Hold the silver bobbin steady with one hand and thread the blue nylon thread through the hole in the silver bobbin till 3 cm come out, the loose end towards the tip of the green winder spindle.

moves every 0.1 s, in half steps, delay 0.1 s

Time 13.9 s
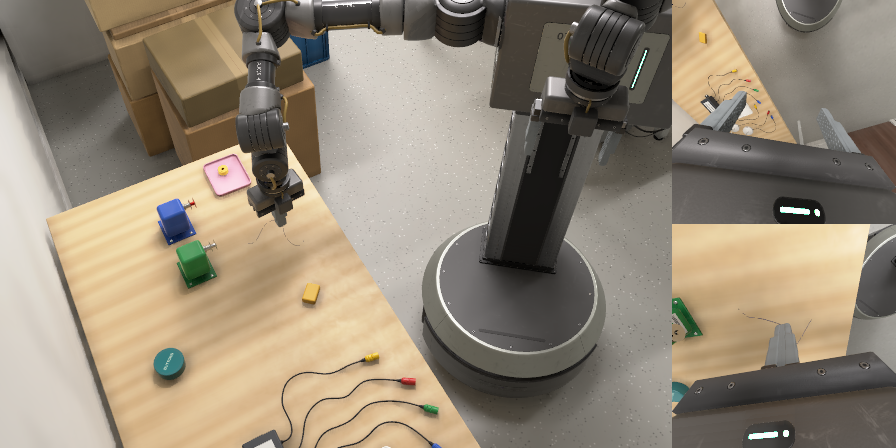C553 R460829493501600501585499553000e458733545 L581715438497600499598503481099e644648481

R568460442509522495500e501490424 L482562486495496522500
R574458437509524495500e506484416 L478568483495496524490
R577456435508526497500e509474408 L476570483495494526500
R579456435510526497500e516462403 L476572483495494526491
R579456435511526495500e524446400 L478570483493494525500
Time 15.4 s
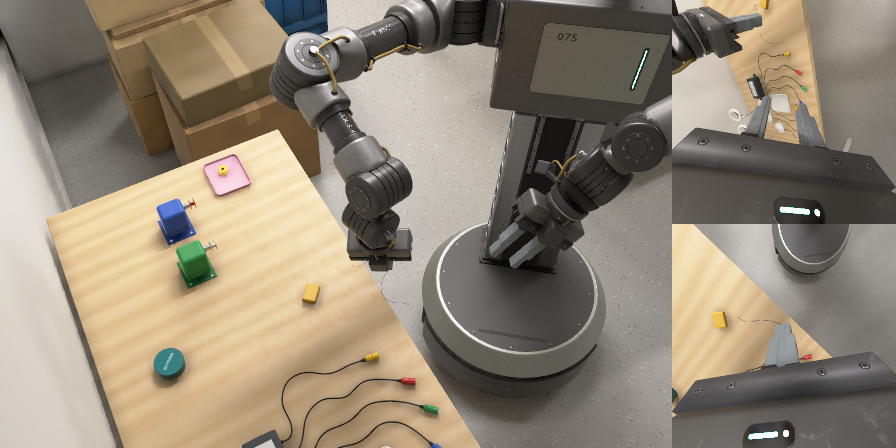C553 R518799443516596522598487486000e483710480 L562768425439578483579560489036e654675442

R583476430514528500500e592484427 L482560486495496522496
R581476429514528502500e595490433 L483550488498496520500
R583476430512528501500 L489540491498496516500
R579480435512526499500 L493528493499498512500
R574482441510524499500e601504450 L494518497497500508500
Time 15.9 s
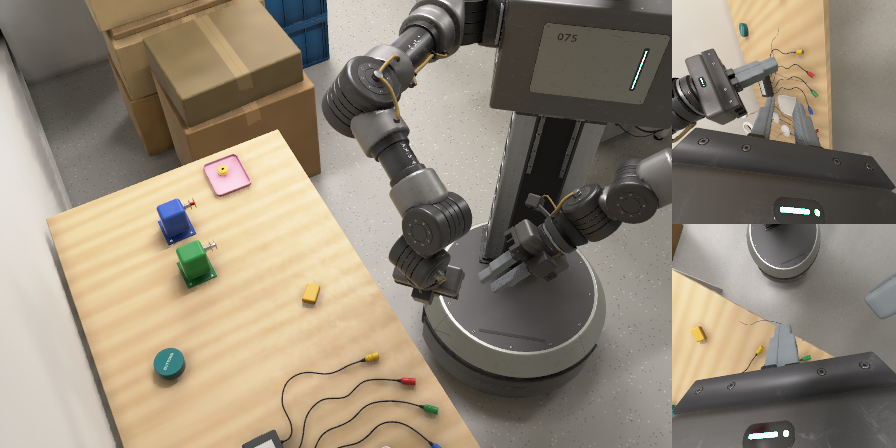C553 R539793425521593529591492460000e507707462 L558783422427565479568573490027e654693432

R560484451510520501500e595498461 L496508500
R549484460508514501500e584496472
R534490472504510500500
R521494480502508500500
R509498491
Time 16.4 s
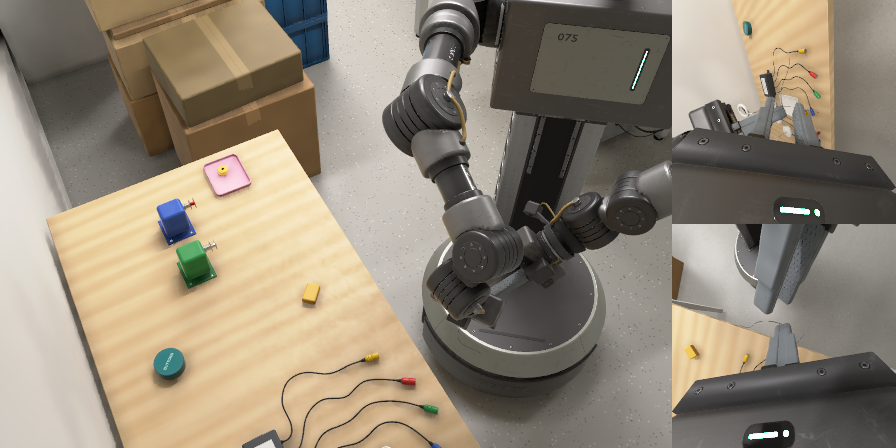C553 R554789413526591533584496446000e529708452 L557785422425562478565575489027e654697431

hold
hold
hold
hold
hold
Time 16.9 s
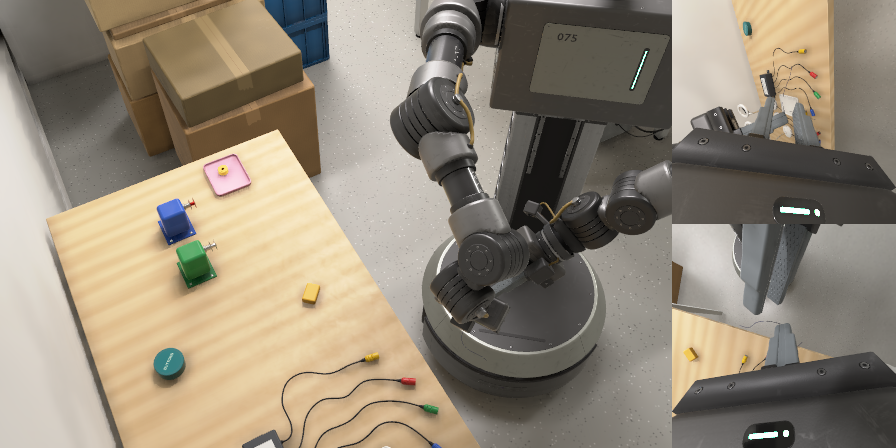C553 R555789412527591533583496444000e531708452 L557785422425562478565575489027e654696431

hold
hold
hold
hold
hold
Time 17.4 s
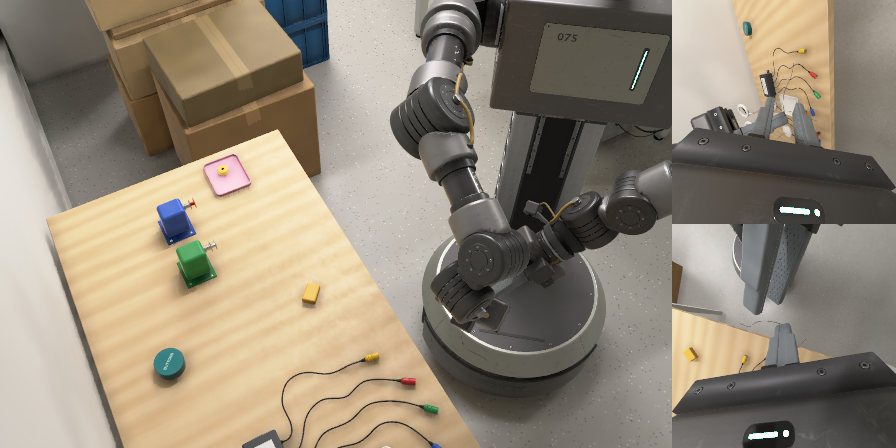C553 R555789412527591533583496444000e531708452 L557785422425562478565575489027e654696431

hold
hold
hold
hold
L494504499498496502500
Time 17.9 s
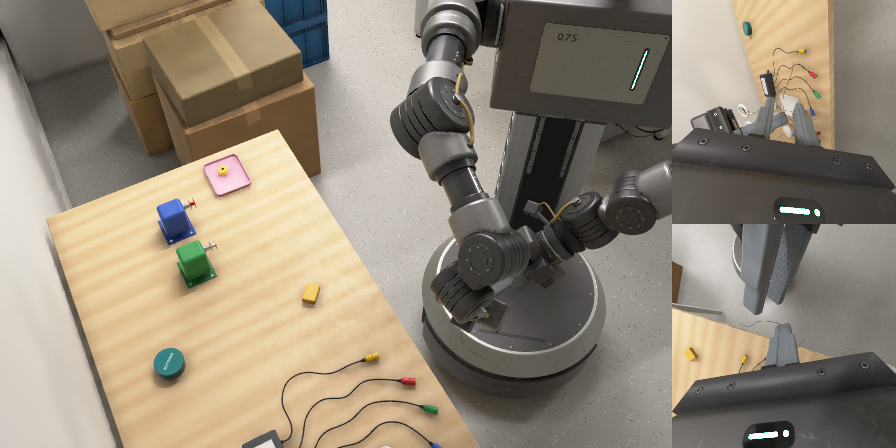C553 R555789412527591533583496444000e531708452 L557785422425562478565575489027e654696431

L486510498496494501497
L478516497494492501500
R500500500 L474516495494492501496
L475516493494494501500
L481514494
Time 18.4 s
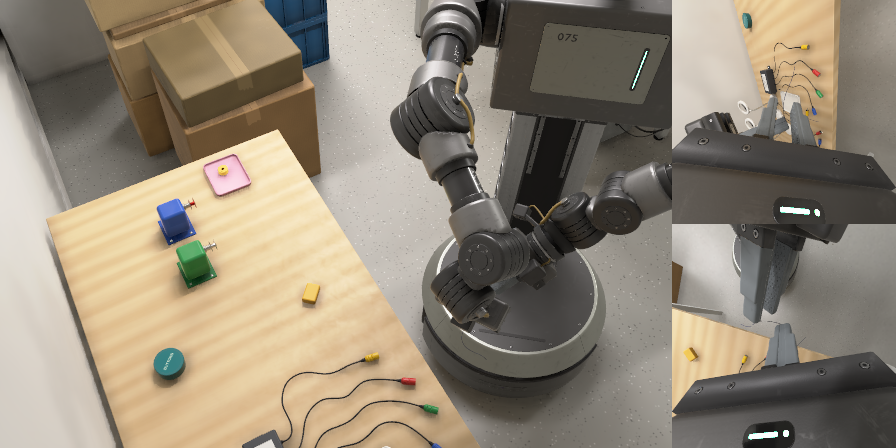C553 R555789412527591533583496444000e531708452 L553788421425561472565575489020e649699431

L487512494
L491508495
hold
L498502500500500500497
L500500502500500500497
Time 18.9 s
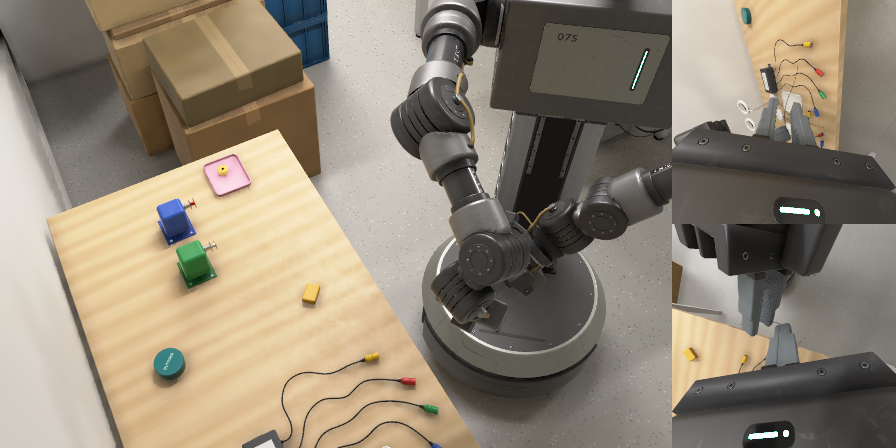C553 R555789412527591533583496444000e531708452 L550790419426560471565575489020e646703432

hold
L500500500500500500496
L500500500
L500500500500500500497
hold
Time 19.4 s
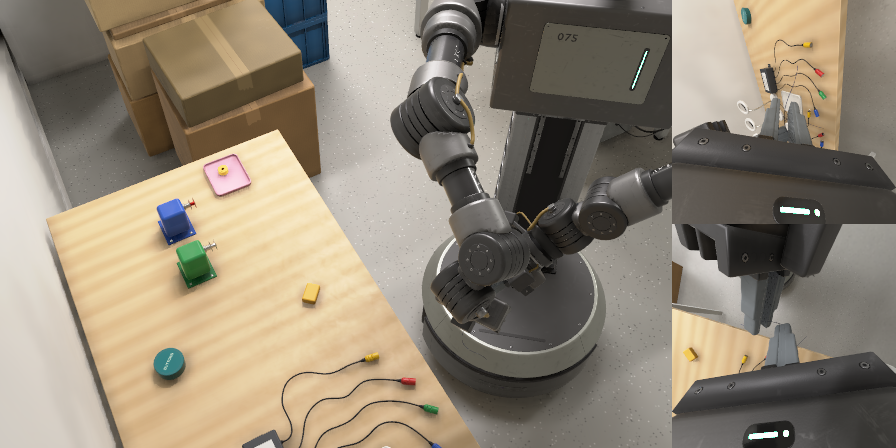C553 R555789412527591533583496444000e531708452 L550791419426560471565575489013e645703432

L502500500500500500497
hold
L500500500500500500497
hold
hold
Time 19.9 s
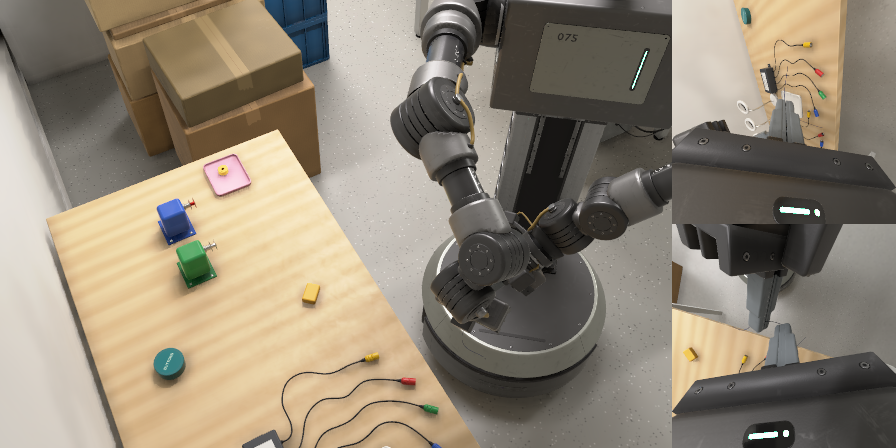C553 R555789412527591533583496444000e531708452 L550791419426560471565575489000e646703432

hold
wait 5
R500500500500500500514
hold
hold
hold
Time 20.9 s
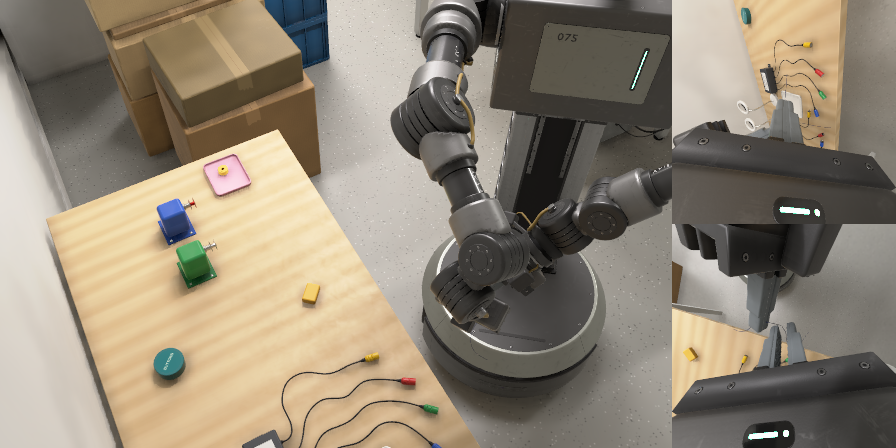C553 R555789412527591533583496444014e532708452 L550791419426560471565575489000e646703432

hold
hold
R500498500
R498494500
R496490498
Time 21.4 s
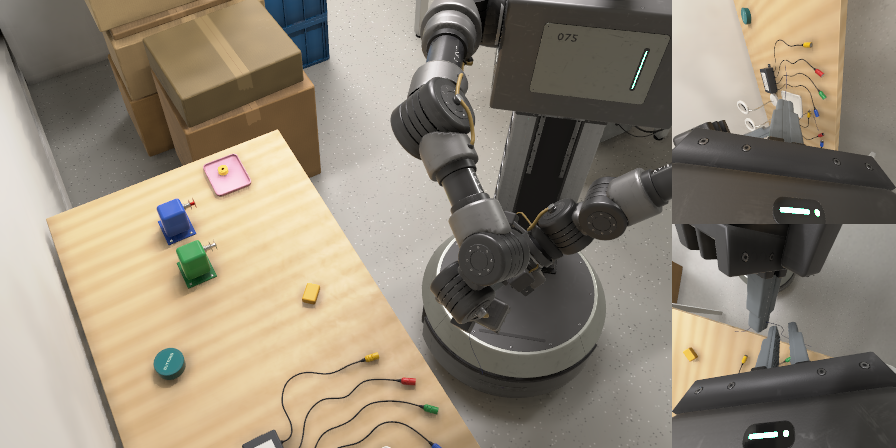C553 R555789412527591533583496444014e532708452 L550791419426560471565575489000e646703432

R497484496
R491482495500496500500
R482482500500492502500
R467488508498484504503
R451498520493476505500
